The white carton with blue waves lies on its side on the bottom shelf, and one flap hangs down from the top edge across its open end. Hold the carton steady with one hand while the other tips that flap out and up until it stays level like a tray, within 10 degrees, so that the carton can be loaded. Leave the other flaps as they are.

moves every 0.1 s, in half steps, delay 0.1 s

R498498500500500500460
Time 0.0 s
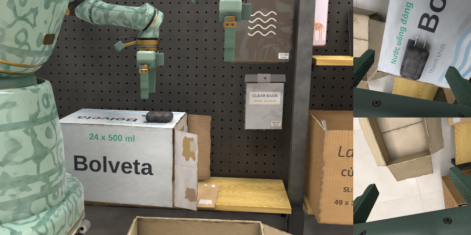C511 R529516527499600501512499599110e502431466 L478548599499600499511501599110e418479637

R488504511504500499460 L505498495500510500500
R472512526508500500460 L516498489498526500500
R451522542515500501460 L526498485498538502500
R432530560523500502460 L529500482498546502500
R424532568527500503470 L531500480498550502500
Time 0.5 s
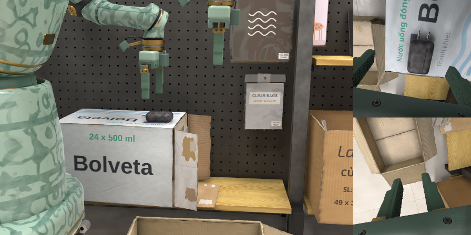C511 R520521536499599511513489599012e502436466 L483548596498600499536502593110e426480638

R419534573527498503500 L533498479498552502500e546514495
R420534573527498503500 L533498481498552502500e543516490
R419534573527500503500 L533500479498552502500
R420534571527500501500 L533500479498550502500
R420534571527500501500 L533498481498550500500
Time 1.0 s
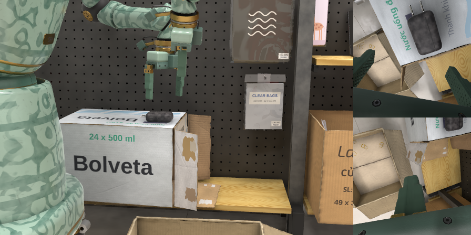C511 R498530555496594535513466593000e499450470 L492548590495600499576505565110e439484636

R420534571527500503500 L533498479498552500500
R419534573527500503500 L533498479498552502500
R419534573527500503500 L533498479498550502500e537516481
R420532571527500501500 L531498482498550502500e535516479
R422532570527500501500 L531500480498552502500e535512479
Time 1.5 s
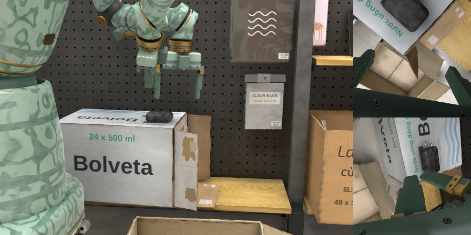C511 R476539575494582556514445582000e490468477 L501548585493600500597507522110e449488631

R424532568525500501500 L533500481498552502500e537510479
R434528558523500502500 L529498482498546502500e533508479
R450520545518500500500 L526498485498538500500
R470514526510500500500 L518498488498526500500
hold
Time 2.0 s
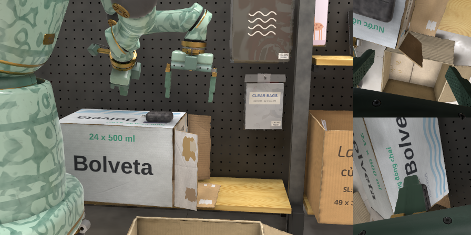C511 R460546589492571570515431571000e477482483 L508548581491600502598509483110e457490626

L500498500500502500500
hold
R500500500
hold
L500502500
R498510500e495526493 L500514498e523488522
R498528500500500502500e492552491 L498530498e542482539
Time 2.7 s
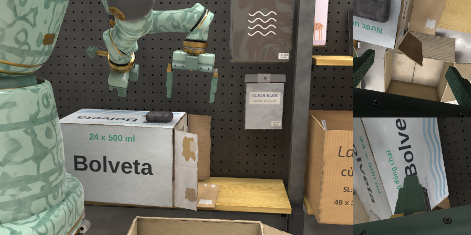C511 R460546589492571570515431571000e476484483 L508549580491600502598509482110e459489628

R500538500e496564491 L498538500e547490540
R502534500e500556492 L500532500e541494531
R502520500500500498500e499538494 L500518500e531490522
Re497516496 L502502500e519486513
L500496500e507490505
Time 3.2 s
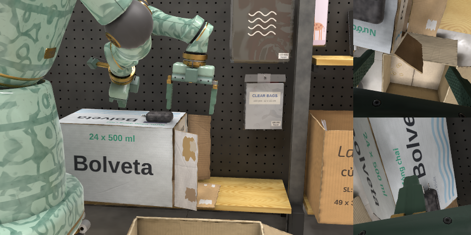C511 R460554589492571570515431571000e476496481 L508557580491600502598509482110e469486635

hold
hold
hold
hold
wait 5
R500516508 L517516503
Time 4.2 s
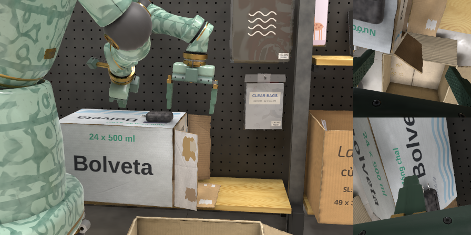C511 R460554589492571570515431571000e476496481 L508556581491600502598509482110e469485635

R499534516 L534536508
R500544520502500498500 L545554512
R501544518 L545564514500502498500
R499538515 L533578514
R500528510 L517590513500500498500
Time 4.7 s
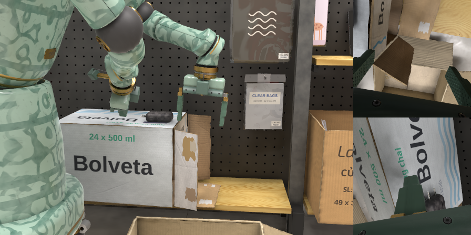C511 R460564593493570571514431571000e469498488 L518570583491600502598509481110e472492627

R501520504 L504594511
R498514500 L498594511
R498512498 L494596509
L494596509
L496590509
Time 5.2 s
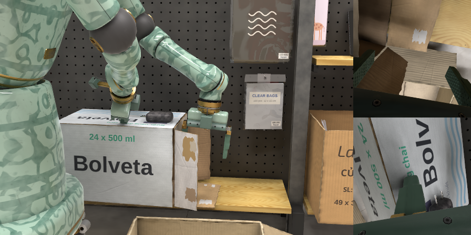C511 R460567594493570571514430570000e468499489 L518595586491600501598509482110e472501614

L496580509
L495562505
L496546503
L496538501
L492534502
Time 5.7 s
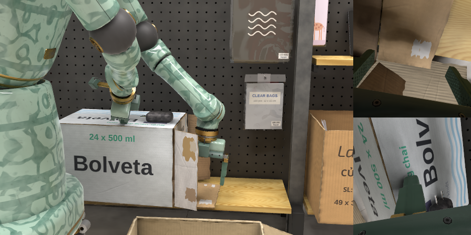C511 R460567594493570571514430570000e468499489 L517613588492600501598509482110e475506601

R498506500498500502500 L486520503
L480506504
L482494503
L490486502
L496482501
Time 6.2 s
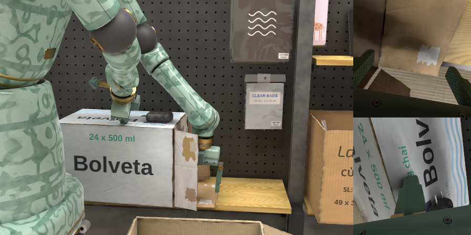C511 R460567594493570571514430570000e468498489 L513616588492600502598508482110e472506603

L498482502
L500488500
hold
hold
L509492496
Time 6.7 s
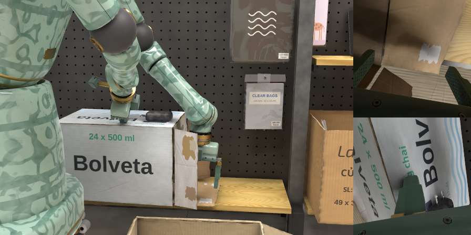C511 R460567595492570571514430570000e468498489 L513614588493600501598507482110e471506606

L519492494
L527492493
L529490494
L535486493
L535484493
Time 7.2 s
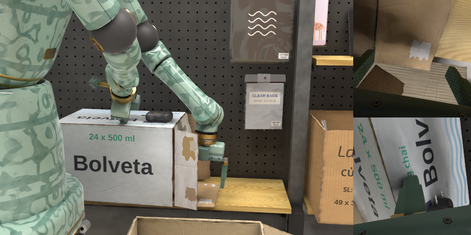C511 R460567594492570571514430570000e468498489 L519613587493600501598507481110e477505600

L535478493
L533474493
L532470496
L526468495
L524462497
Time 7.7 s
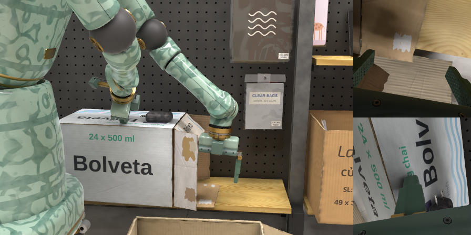C511 R460567594492570571514430570000e468498489 L529607585492600501598508482110e482503599

L520460498
L514462497
L510464498
L506466499
L502472500
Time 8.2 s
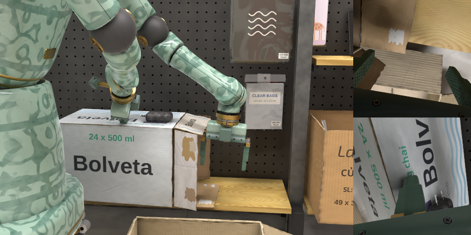C511 R460567594492570571514430570000e468498489 L533597585492600502598508482110e481501605

L500484500
hold
L500498500
hold
R501504496 L502498500
R501494496500500500500 L515498495
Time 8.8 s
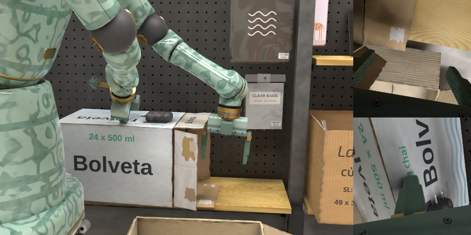C511 R460567594492570571514430570000e468498489 L533594585492600501598508482110e481500606

R501480494 L528496488
R502470489 L529488484
R503466483 L524474479
R508470468502500498500 L513454473
R510474455502500500540 L504436467
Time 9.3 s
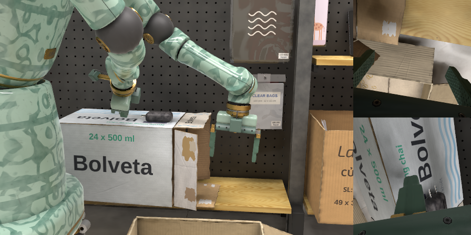C511 R461559589493569572514430570000e472498482 L540587579492600501598508482110e485499603

R512474447500500500540 L495426462e498486533
R514476444500500500540 L490420459
R514476444500500500540 L488418458
R512478449500500500540 L488422458
R510482457500500500534 L489434463
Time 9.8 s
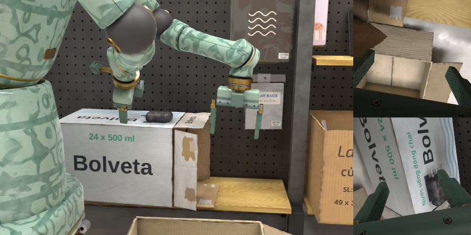C511 R465553574493570572514430570101e479497467 L538566568492600502598508482110e486495610

R508486468 L491452473
R505492483 L493474485
hold
hold
hold
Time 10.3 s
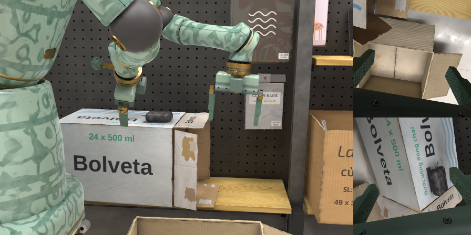C511 R466552571493569572514430570110e481496462 L537562565492600502598508482110e487494610

hold
hold
hold
hold
hold
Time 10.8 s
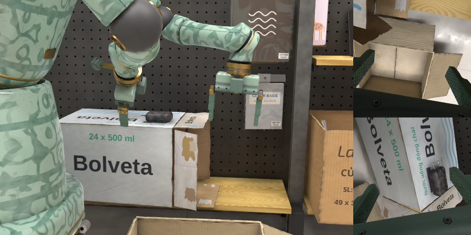C511 R466552571493569572514430570110e481496462 L537562565492600501598508482110e487494610

hold
hold
hold
hold
hold
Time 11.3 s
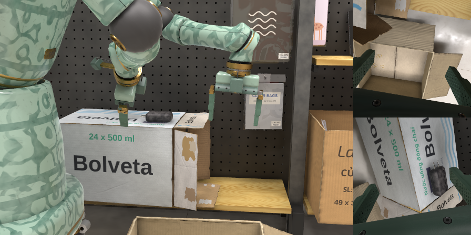C511 R466552571493569572514430570110e481496462 L537562565492600501598508482110e487494610

done
